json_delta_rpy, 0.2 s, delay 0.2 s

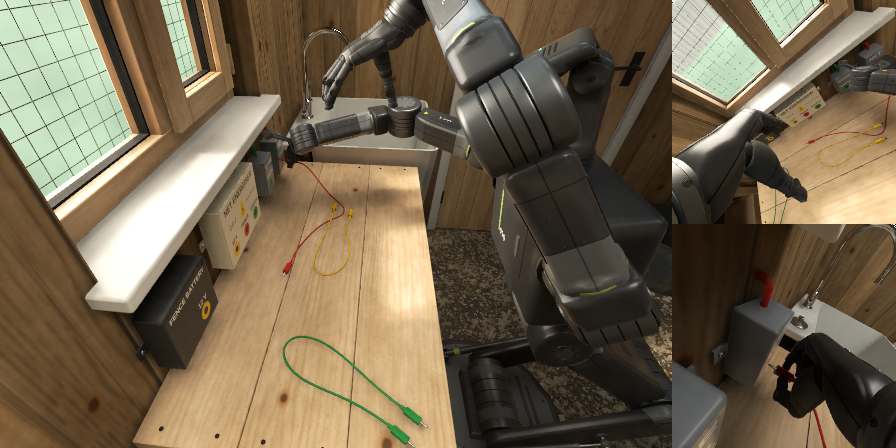R 681 -469 71, 30 -20 -93, 10 -97 24, 2, tips 18 35 107, 18 58 108, 6 45 62, -11 43 56, -22 42 51. L 430 -81 421, 0 0 -100, -100 0 0, 96, tips 15 12 123, 21 -106 124, 4 -106 125, -13 -107 122, -28 -104 102. Base. Camera 409 573 641, 9 -78 -62, -99 -10 -1

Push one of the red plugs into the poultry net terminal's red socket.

{"right": {"grip": 0.00, "middle": {"middle_x": 0.0, "middle_y": 0.0, "middle_z": 1.3}}}
